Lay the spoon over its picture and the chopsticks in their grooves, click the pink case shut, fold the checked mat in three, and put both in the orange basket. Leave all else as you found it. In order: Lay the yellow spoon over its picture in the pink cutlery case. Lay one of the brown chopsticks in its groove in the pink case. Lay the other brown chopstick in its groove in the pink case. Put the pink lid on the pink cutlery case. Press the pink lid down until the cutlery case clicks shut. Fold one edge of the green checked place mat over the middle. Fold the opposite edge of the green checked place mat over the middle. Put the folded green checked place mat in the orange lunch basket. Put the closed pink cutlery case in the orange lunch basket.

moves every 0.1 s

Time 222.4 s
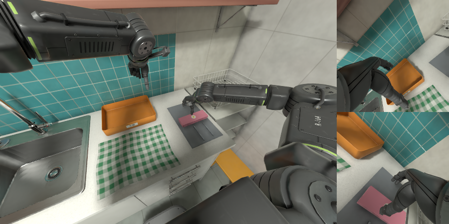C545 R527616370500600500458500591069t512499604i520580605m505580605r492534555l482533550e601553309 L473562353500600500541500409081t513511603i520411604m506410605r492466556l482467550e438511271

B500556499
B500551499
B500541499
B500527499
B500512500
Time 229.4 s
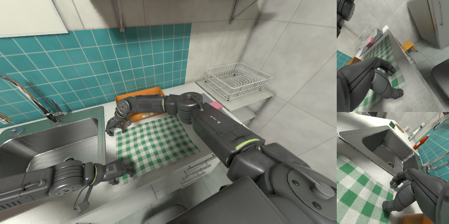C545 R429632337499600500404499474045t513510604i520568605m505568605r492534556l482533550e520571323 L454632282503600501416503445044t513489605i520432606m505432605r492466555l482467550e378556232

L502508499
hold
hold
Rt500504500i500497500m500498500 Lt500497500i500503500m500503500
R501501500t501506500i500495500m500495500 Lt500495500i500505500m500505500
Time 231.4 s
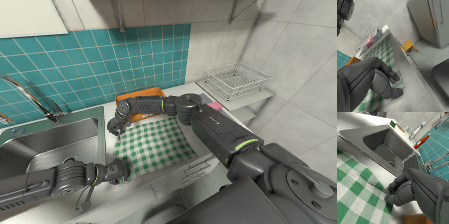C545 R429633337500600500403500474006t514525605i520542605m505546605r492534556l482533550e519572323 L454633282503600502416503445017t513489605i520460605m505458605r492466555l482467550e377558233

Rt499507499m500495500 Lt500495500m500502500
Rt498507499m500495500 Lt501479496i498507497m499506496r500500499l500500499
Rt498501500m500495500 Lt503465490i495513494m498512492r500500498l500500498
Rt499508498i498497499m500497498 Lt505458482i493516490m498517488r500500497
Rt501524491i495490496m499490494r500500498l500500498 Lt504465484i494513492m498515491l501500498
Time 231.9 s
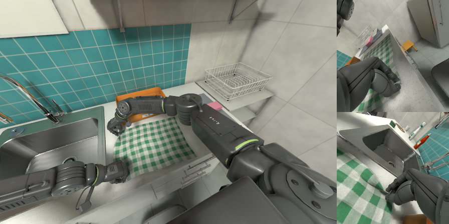C545 R429633337500600500403500474000t513528605i521540605m505540605r492534556l482533550e519572323 L454634282503600501416503445000t513477603i519465603m505465602r492466553l482467548e378558233

Rt504536481i493484491m498485489 Lt504465483r500500498l501500498
Rt506539477i493481489m498483488r500500497l501500498 Lt504464482r500500498
Ri494480489l501501498 Lt504464481r500500498l500500498
Ri493481489r500500498 Lt504463481r500500498l500500498
R502500500r500500498l500500498 L502500499m498512491r500500498
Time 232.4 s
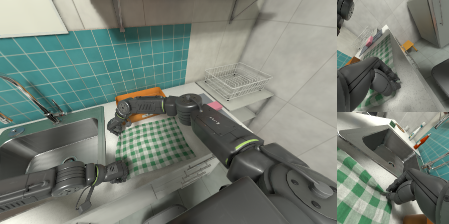C545 R429633337500600500403499474000t514530604i520539605m505539604r492534552l483534547e519572323 L454634282503600502416503445000t514475604i519464603m504467602r492467550l482467545e378558233

R504494501r500500498l500500498 L504493500r500499498l500499498
R507485503r500500498 L507484501i493515491
R510475504r500500498l500500498 L510474502
R513468505r500500498 L512468502r499499499l500499499
R512469504r500501498l500501498 L513469502
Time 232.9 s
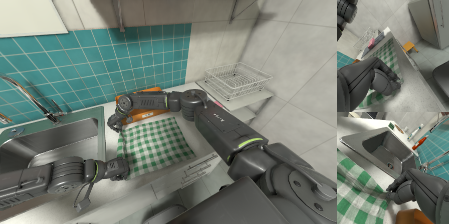C545 R432626338500600500403500474000t514531604i520539605m505539604r492534549l482534544e523569324 L457625283503600502416503445000t514475604i519464604m504467602r492465548l482466543e378554233

R510473504 L511474502
R507483502 L507483501r500499499
Rr499501499 Ll500499500
R502496500 L502497499
hold
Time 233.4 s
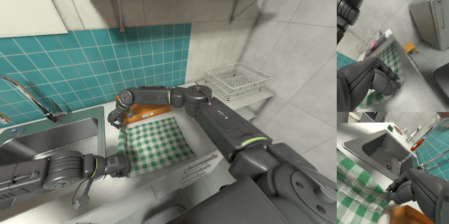C545 R434620339499600500403499474000t514531604i520540605m505539604r491535547l482535543e526566326 L459620283503600502416503445000t514475604i519464604m504467602r491464547l482465543e379551234

Rr500501499
hold
R505495501 L504496500
R511488504 L509489502
R522481509 L518481506
R536476514e531486508 L530476510
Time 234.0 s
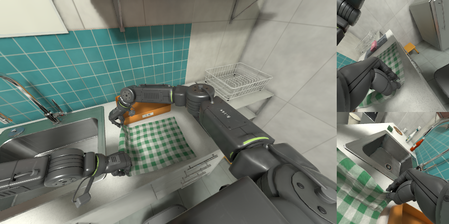C545 R436617340500600500403500474000t514531604i520540605m505539604r492536547l482535543e529564327 L461617284503600502416503445000t514475604i519464604m504467602r491464547l482465543e380549237

R547480519e540488508 L540481514e521490542
R556493522e545496506 L548494518e529499552
R557510523e543505503 L549511519
R552525521e537513500 L546525517
R544533517e529518498 L539533514
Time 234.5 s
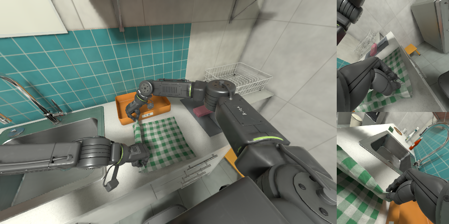C545 R456616349499600500403499474000t514531604i520540605m505539604r492536547l482535543e546562329 L478616292502600501416503445000t514475604i519463604m504467602r491464547l482465543e389550256

R535536514 L532535510
R527533510 L524534507
R521529508 L518530505501500500500
R515522505t504534481i493484491m498487491r500500501 L513523502t503467484i494513493m498509493
Rt501518492i498497497m500500497r500498502l500500502 Lt500481493i499500499m500495499r500500501l501502502
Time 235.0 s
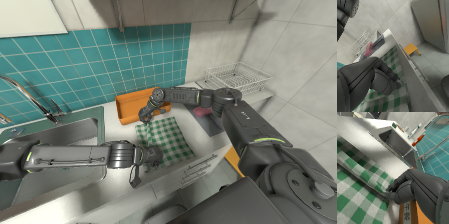C545 R467629353499600500403499474000t514531604i520540605m505539604r492536547l482535543e553570328 L488629296503600501416503446000t514474604i520463604m504467602r491464547l482465543e398563265

Rt499497499i501514501m500515500r500499505l501498506 L503506499t499499500i501485502m501484502r500501505l501502505
Rt499488500i500515500m500519501r500499507l500499504 Lt498507501i502480502m501477503r500502508l501502506
Rt498484501i499518500m500519502 L500501499t498511501i500482500m500478502
Rt499489501i499510500m500509501r500500504l500500501 Lt499508501i499489500m500487501l500500503
Rt500497500i499504500l500500501 Lm500496500
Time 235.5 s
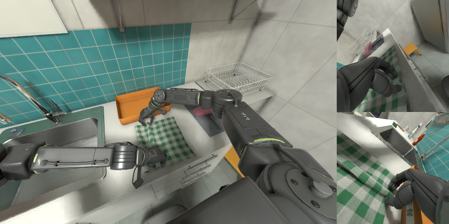C545 R468631354499600500403499474028t512519604i520559605m505560605r492534555l482533547e554570328 L489630296503600502416503445027t513480604i520442605m505440605r492466555l482467549e399564265

Rm500499500l500500501 Li500499500
R505500500t500501500l500500501 L505500500m500501500
R514500504l500500501 L514500503m500501500
R525500507 L525500507t500499500
R534500510 L534500511
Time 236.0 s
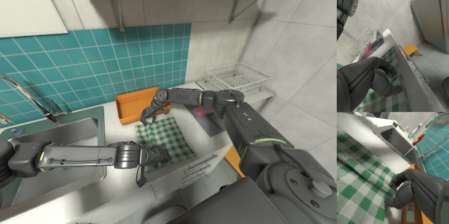C545 R472631355499600500403499474027t513520604i520559605m505559605r492534556l482533549e557571327 L493631297503600502416503445028t513481604i520441605m505441605r492466555l482467550e402565268

R539496512t500493500i500506500m500506500l501500501 L539497513t500506500i500494500m500494500
R541490513t500491500i500509500m500509500e525494496 L541491513t500509500i500491500m500491500e537498524
R543485514e527489495 L543485513
R545481514 L544481514
R548483514500500501500 L546483514500500500500
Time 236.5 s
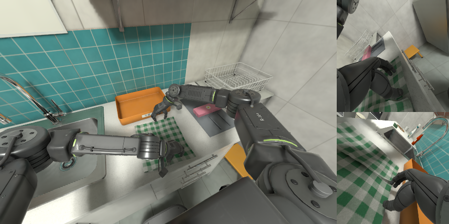C545 R488627361499600500403499474044t512511604i520568605m505568605r492534556l482533550e568568325 L509627303502600501416503446044t513489604i520432605m505432605r492466555l482467550e417565278

R549489515499500502500l500499500 L548489515500500501500
R546496513499500502500 L544495514e543510513
R538500511 L537499512500500501500e534519507
R526500507500500501500 L524500508e522522502
R513500503 L512500503e512515500
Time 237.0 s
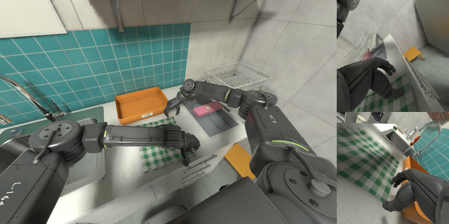C545 R505625367496600499404496474045t512511604i520568605m505568605r492534556l482532550e577568322 L525625309500600500416501446045t513489604i520432605m505432605r492466555l482467550e432568283

R505499500 Le506507500
hold
hold
hold
hold
R499500498
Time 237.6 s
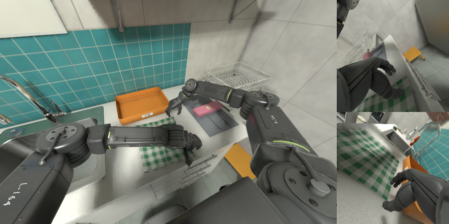C545 R507625368496600499404496474045t512511604i520568605m505568605r492534556l482532550e578568321 L527625310501600501416501445045t513489604i520432605m505432605r492466555l482467550e434570283

R497500497 L498499498
hold
R498499498
hold
L499500499
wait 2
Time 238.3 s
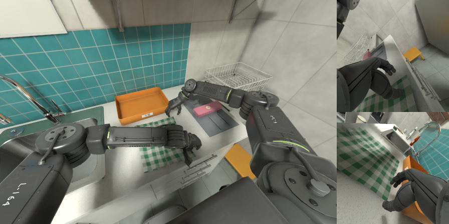C545 R507625367496600499404496474045t512511604i520568605m505568605r492534556l482532550e578568322 L526625310501600501416501446045t513489604i520432605m505432605r492466555l482467550e433570283

R498505497 L501506499e502511498
R497512496 L503514499e504521496
R496517496 L504518499e506531493
R496518496 L504519500499499500500e507532492
R496516497 L503516500e505529491
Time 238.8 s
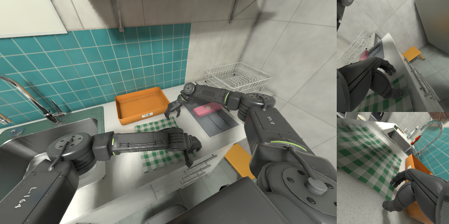C545 R505631366496600499404496474045t512511604i520568605m505568605r492534556l482532550e577570322 L528631310501600500416500445045t513489604i520432605m505432605r492466555l482467550e434578281

R498513497 L501514499500500500500e503523492
L500509498e501514495
Le500508497
hold
R500502499t501503500i500498500m500498500 Lt500497500i500502500m500502500
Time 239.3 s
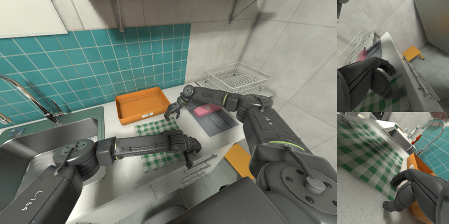C545 R505633367496600499404496474045t512511604i520568605m505568605r492534556l482532550e576572322 L528633310500600500416500445044t512489604i520432605m505432605r492466555l482467550e435584280

Rt501505500i500495500m500495500 Lt500494500i500505500m500505500
hold
Ri500495500m500495500 Li500505500m500505500
Ri500496500m500495500 Lt501495500i500505500m500505500
Rt501505500i500496500m500495500 Li500505500m500505500
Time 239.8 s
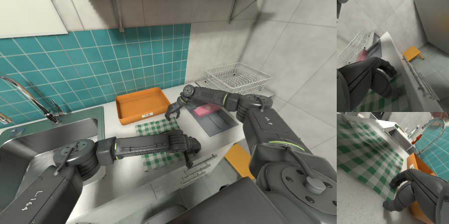C545 R505633367497600499403497474037t512512604i520561605m505561605r492534556l482532550e576572322 L528633310500600500416500445034t512486604i520440605m505440605r492466555l482467550e436584280

Rt501500500i500496500m500495500 Li500505500m500505500
Ri500496500m500495500 Lt501495500i500505500m500505500
Ri500496500m500495500 Li500505500m500505500
Ri500496500m500495500 Lt501495500i500505500m500505500
Ri500496500m500495500 Lt501495500i500505500m500505500
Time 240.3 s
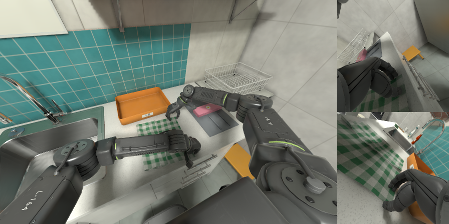C545 R505633367497600499404497474031t512511604i520555605m505554605r492534556l482532550e576572322 L528633310500600500416500445025t512485604i520447605m505447605r492466555l482467550e436584280

Ri500496500m500495500 Lt501494500i500505500m500505500
Ri500496500m500495500 Li500505500m500505500
Ri500496500m500495500 Lt500494500i500505500m500505500
Ri500496500m500495500 Lt500493500i500506500m500505500
Ri500496500m500495500 Li500506500m500505500
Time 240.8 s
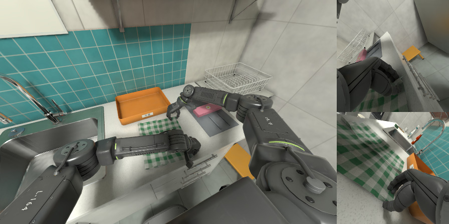C545 R505633367496600499404496474024t512511604i520548605m505546605r492534556l482532550e576572322 L528633310500600500416500445013t512480605i521455606m505455606r492466555l482467550e436584280

Ri500496500m500495500 Lt501492500i499506499m500506500
Ri500496500m500495500 Lt501492500i499506499m500506500
Ri500496500m500495500 Lt501492500m500505500
Ri500496500m500496500 Lt501492499
Ri500496499m500497500 Lt501496499m500502499
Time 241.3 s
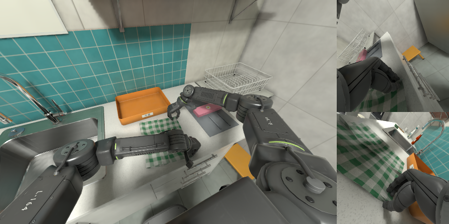C545 R505633367496600499404496474017t512511604i520542605m505539605r492534556l482532550e576572322 L528633310500600500416500445000t512474605i520462604m506461606r492466555l482467550e436584280

Ri500496499 Lt502482494i498506497m499508495r500500499l500500499
Rt501517498i499496498m499496497r500500499 Lt504469487i495512494m497514491r500500498l500500498
Rt503532492i497490495m498490493r500500497l500500498 Lt506460477i493516490m497519486
Rt505543484i495485492m497484489l501500498 Lt506461478i493515491r500500498l501500498
Rt504533485i496486492l501500498 Lr500500498l501499498
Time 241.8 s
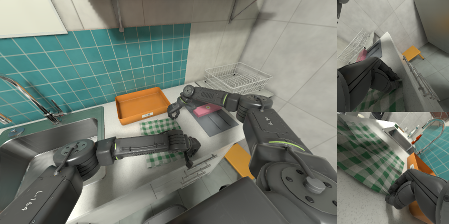C545 R505634367497600499403496474000t513524603i517536603m505534602r492534553l482532548e576572322 L528633310500600500416500445000t512471604i520463604m505463605r492466553l482467548e435584280

R498499499t504534484i496484491r500500498l501501498 L499501499m497517487r500500498
R496493498r500500498 L496495498r500500498l500500498e497504498
R493485497t505535483i494485491r500500498l500500498 L493486496t506462478r500500498l500500498e493506496
R489475495t505536482r500500498l500500498 L490475494r500500498e489501497
R487468494r500500498 L488468492r500500498l500500498
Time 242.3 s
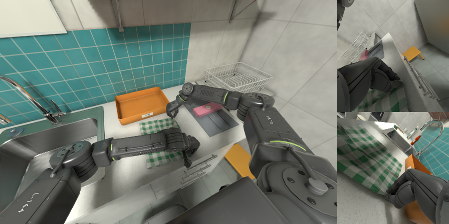C545 R503628365496600499404496474000t513524603i519536603m505534603r492534550l482533545e576570322 L526628309501600500416501445000t512470604i520462604m505462605r492466550l482466545e433585278

R488469493t505537481r500500498l500500498 L488468492i492517490r500499498
R490473495r500500498l500501498 L490473493l500499498
R493483496r500501498 L493482495r500499499
Lr500499499
R498496498l500501500
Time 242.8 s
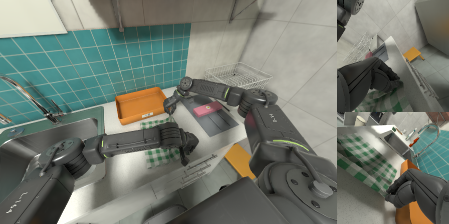C545 R500620364496600499404496474000t513524604i519536603m505535604r492535548l482534543e576566323 L523620307501600500416501445000t512470604i520462604m505462605r492465548l482465543e430581279

Rr499501499 Lr500499499
Rl500501500
hold
R497496498 L497496498
R492489497 L490489497
R482482495 L479481494
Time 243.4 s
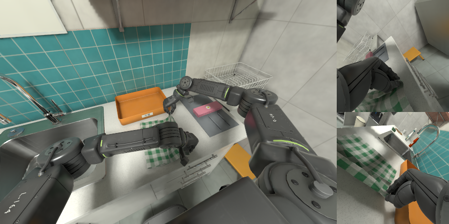C545 R499619364496600499403496474000t513525604i519536603m505535604r491536547l482535543e576566323 L522619307501600500416500445000t512470604i520462604m505462605r492464547l482465543e428581279

R471476492e485489507 L466476491
R460479489e478490509 L455480487
R452491486e470494511 L446492484
R450507485 L444508482
R453522486 L448523483
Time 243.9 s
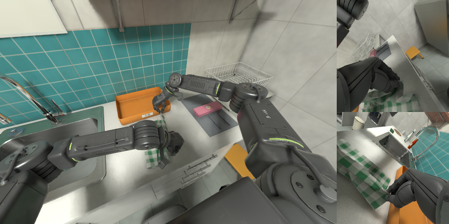C545 R484614360497600499404496474000t513525604i519536603m505535604r491536547l482535543e567563326 L505613302501600501416501445000t512470604i520462604m505462605r492464547l482465543e412578272

R460531487 L455532485
R468534489 L464535487
R475533491 L472533490
R481528493 L479529492
R487521495t504534484i494487492m498488491 L485521494t505465481i493514492m497515489
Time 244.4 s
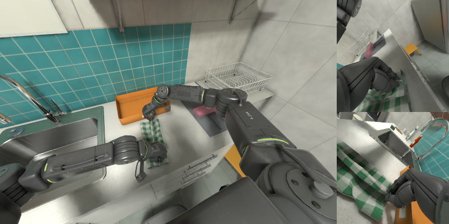C545 R471627356497600499404496474000t513525604i519536603m505535603r491536547l482535543e556570327 L490626298501600500416501445000t512470604i520462604m505462605r492464547l482465543e400584259

R492513496t502522492i499499498m500501497r500499503l501499502 L492513496t503480491i499500499m499503495r500501502l500500501
Rt500503500i501515502m501515501l501498505 L496506497t501501499i501486502m500486499r500502506l501502505
Rt499494501i501519502m500520502r500499505l501498506 Lt500511500i500480501m500480500r500501505l501503505
Rt498490502i500520501m500522502 Lt499515501i499482499m501481500l500501505
Rt499491501i499512500m499513501l500500503 Lt499511502i499489500m500489501r500500502l500500503
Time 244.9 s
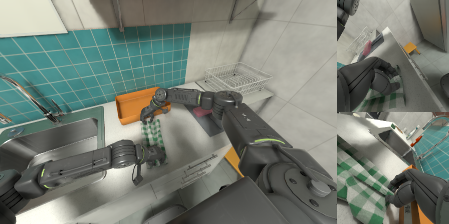C545 R468630356496600499404496474020t513522604i520555606m505555605r491534552l482533549e554572327 L488630297501600500416501445020t513477604i520444605m505443605r492466552l482468548e398585257

Rt500497500i499505500m500505500r500500502 Lt500504501i499496500m500497501
Ri500501500l500500501 Lr500500502
R496499497i500499500m500499500r500500502 L496499498i500501500m500501500e496495498
R488499495 L487499495r500500502
R477499491i500499500 L477500492
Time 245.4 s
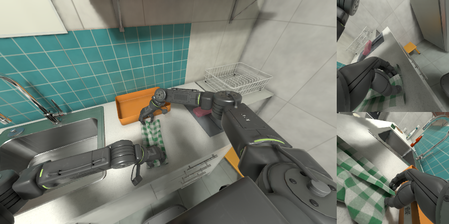C545 R467630355496600499404496474027t513519604i520559605m505559605r491534555l482533550e553572327 L486630297501600500416501445028t513481605i520441605m505441605r492466555l482467550e397585256

R468500489e472498502 L468500488
R465494487t500495500i500505500m500505500e471496502 L465495488t500505500i500495500m500495500
R469483489t500492500i500509500m500508500 L469484489t500508500i500492500m500492500
R485476492500501500500 L483477495
R508476496500502499500i500504500m500504500 L505477506500502500500
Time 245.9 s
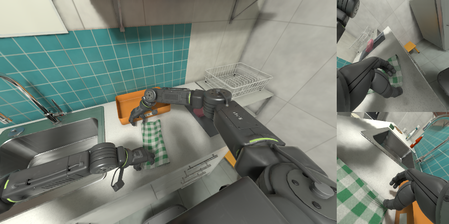C545 R456627351497600499403497474041t513513604i520567605m505566605r491534555l482533550e545569328 L475626293501600500416501445041t512487605i520434605m505434605r492466556l482467550e389579247

R530482500500504499500t500498500 L525483516500504501500
R545491503501505498500 L539491523500506501500
R547497504501508498500e542491497 L542496524501503501500
R541500503501511498500e537491496 L536499520503498501500
R529500501501518499500e531487496 L525500513504488501500
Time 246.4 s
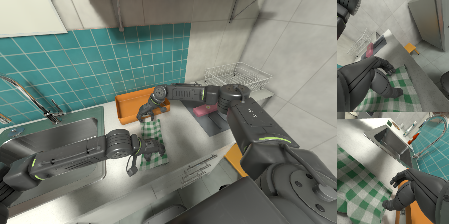C545 R470623352499600501401499483044t513511604i520568605m505567605r491534555l482533550e559565327 L486622301500600501414500449043t512489605i520433605m505433605r492466556l482467550e397579260

R515499499501526500500e524486496 L513500506503477500500
R506499498501536500500 L505500501502466499500
R501499497500544500500 L502499499502457498500e514511507
R500500497500550501500 L501500499501451498500e518496517
R499499498500554502500 L502499499501448498500e525460535
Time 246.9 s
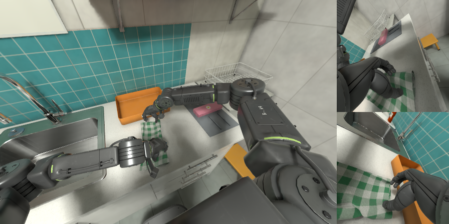C545 R475623353501600502406500533044t513511604i520568605m505567605r491534555l482533550e566559327 L490623303499600502447502415043t512489605i520433605m505433605r492466556l482467550e405583265

R499498499500556502500 L502499498501446498500e540412551
R498498500501556502500e489506503 L500499499501446499500e563380553
R499498501501553502500 L496499501502449500500e575383540
R499498500502544502500 L493499502502456501500e571411522
R499498499501532501500e480510503 L494498501501467501500e553445509
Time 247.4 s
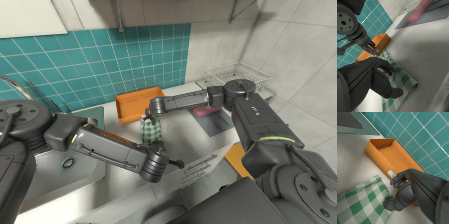C545 R474623353499600501453499588044t513511604i520568605m505567605r491534555l482533550e559561328 L491623303499600503515503401043t512489605i520433605m505433605r492466556l482467550e427546282

R499499498501519500500 L496499499e530473503
L498499498500491500500e514488501
R499500499
hold
hold
